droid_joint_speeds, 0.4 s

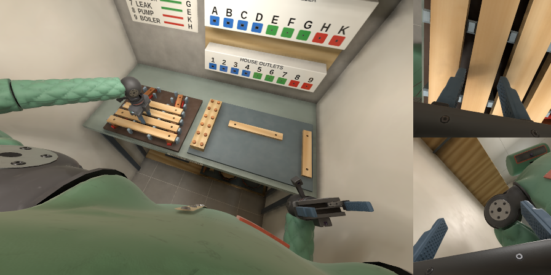R joints -33 4 0 133 0 91 21, 270 -245 1220, -19 5 98, -39 91 -12, 110. L joints 35 79 -64 116 68 -69 -52, 547 508 931, 1 0 -100, 100 -1 1, 48. Torso joints 886. Base. Camera 120 27 1631, 50 16 -85, 31 -95 0

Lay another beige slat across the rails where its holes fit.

[0.00, 0.00, 0.00, 0.00, 0.00, 0.00, 0.00, 0.00, 0.19, -0.34, -0.02, 0.11, -0.11, -0.35, 0.33, 0.56, 0.001, 0.000, 0.000, 0.000]
